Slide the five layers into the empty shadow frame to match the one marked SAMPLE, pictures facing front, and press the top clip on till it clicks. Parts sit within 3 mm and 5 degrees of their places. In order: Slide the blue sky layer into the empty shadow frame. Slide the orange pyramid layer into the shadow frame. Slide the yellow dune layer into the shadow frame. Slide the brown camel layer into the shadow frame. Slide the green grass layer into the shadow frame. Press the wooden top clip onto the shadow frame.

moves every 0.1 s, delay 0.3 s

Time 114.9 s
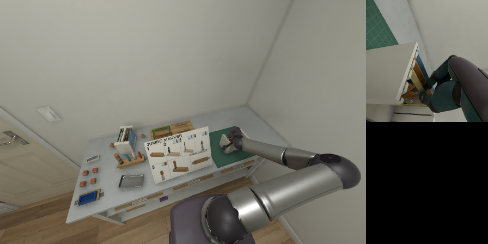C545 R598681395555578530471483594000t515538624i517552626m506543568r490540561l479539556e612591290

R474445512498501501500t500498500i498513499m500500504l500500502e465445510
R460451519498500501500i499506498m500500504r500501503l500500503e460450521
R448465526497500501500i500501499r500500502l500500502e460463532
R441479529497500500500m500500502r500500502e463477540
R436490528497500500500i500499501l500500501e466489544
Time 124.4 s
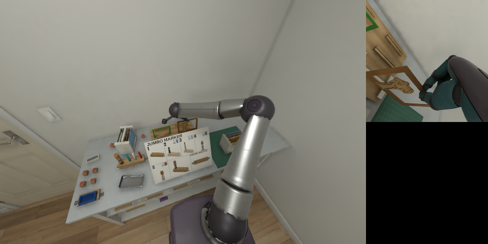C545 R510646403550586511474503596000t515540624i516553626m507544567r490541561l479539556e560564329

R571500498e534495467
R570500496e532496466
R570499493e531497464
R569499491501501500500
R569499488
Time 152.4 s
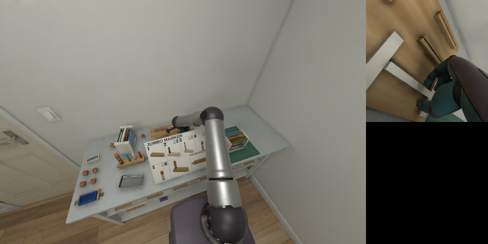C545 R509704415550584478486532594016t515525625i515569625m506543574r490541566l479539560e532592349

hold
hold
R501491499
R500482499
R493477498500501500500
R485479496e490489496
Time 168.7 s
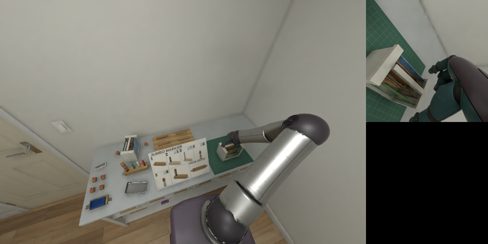C545 R596690387547588500477512597064t515493624i514601625m507544574r490540566l479539560e588568310

R489476476505496498500
R492485484503498499500
R496492491502499500500
hold
hold
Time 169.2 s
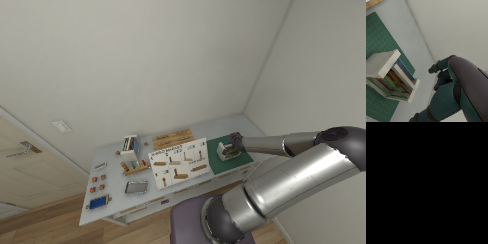C544 R589674373550585515470501595065t515492624i515601625m507544574r490540566l479539560e593559290

hold
hold
hold
hold
hold
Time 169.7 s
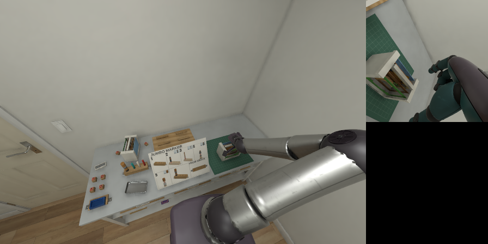C545 R589673372550585516469500595065t515492624i515601625m507544574r490540566l479539560e593558286

hold
hold
hold
hold
hold
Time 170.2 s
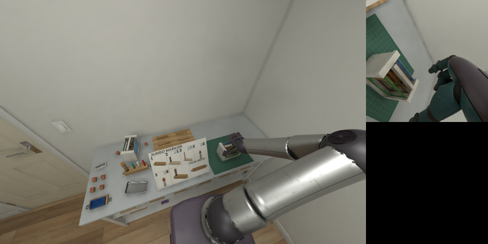C545 R589673372550585516469500595065t515492624i515601625m507544574r490540566l479539560e593558287

done
